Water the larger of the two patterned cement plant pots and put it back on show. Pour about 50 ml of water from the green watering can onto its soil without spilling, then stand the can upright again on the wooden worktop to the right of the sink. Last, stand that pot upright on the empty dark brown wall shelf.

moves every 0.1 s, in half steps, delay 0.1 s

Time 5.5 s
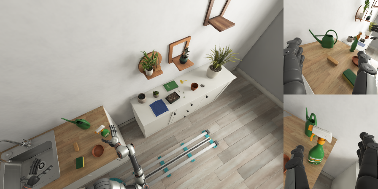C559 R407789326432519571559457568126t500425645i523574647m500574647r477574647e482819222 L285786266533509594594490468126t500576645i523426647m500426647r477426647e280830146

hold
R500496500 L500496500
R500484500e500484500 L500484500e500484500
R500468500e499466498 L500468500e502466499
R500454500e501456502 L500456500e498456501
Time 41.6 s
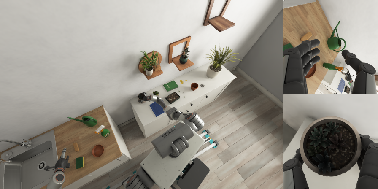C559 R480870461444571542560500580102t500440646i523557647m500560647r477557647e558797374 L336765282464557574526430566052t500536645i523466646m500466646r477466646e416772196

hold
R498484499e504506491
R499464498e513510486
R502440501e523512486
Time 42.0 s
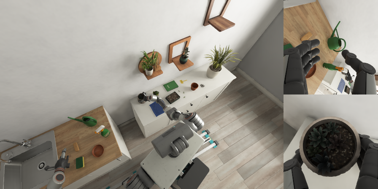C559 R480868460444571542560500580102t500438646i523556647m500559647r477556647e559798372 L335766282464557574526430567052t500536645i523466646m500466646r477466646e416772196

R511424501t500525501i500487500m500485501r500487500e531514486
R535414493e547520482
R557414489501502502500e562522476
R572420490
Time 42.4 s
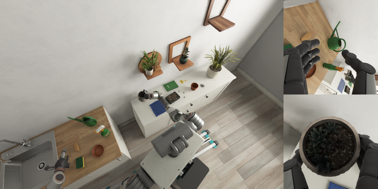C559 R485854460444571543560499580103t500438646i523556647m500559647r477556647e565801369 L335766282464557574526430566052t500536645i523466646m500466646r477466646e416772196

R580422489501502502500
R583420486501502502500
R583422486501502502500e566506483
R581422487501502502500e562502484
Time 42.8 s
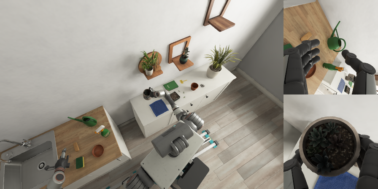C559 R502839457445571544562500578103t500438646i523556647m500559647r477556647e582804364 L336765282464557574526430566052t500536645i523466646m500466646r477466646e416772196

R581422487502504501500
R583422486
R584422488500502500500
R584422488500502500500e559486495
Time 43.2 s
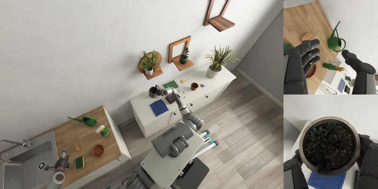C559 R520824454446571545564499577103t500438646i523556647m500558647r477556647e596803361 L336765282464557574526430566052t500536645i523466646m500466646r477466646e416772196

R581422487501502502500
R579422487501502502500
R579418487500504500500
R576418490e548478502
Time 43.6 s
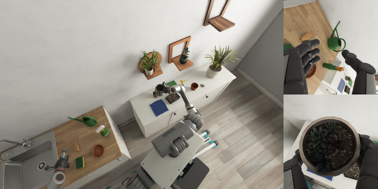C559 R538809452447571546565500576103t500438646i523556647m500559647r477556647e609799360 L336765282464557574526430566052t500536645i523466646m500466646r477466646e416772196

R572416491502502501500
R568414492502502501500
R566410493500504500500
R563408496500504500500e530470521
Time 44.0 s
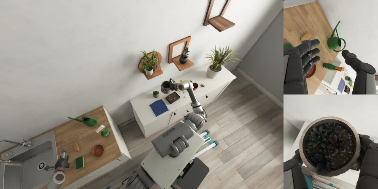C559 R553792450448571548567499574103t500438646i523556647m500559647r477556647e620794360 L336765282464557574526430566052t500536645i523466646m500466646r477466646e416772196

R559406497
R553404498501504502500
R552404501
R548400502502504499500e523458540
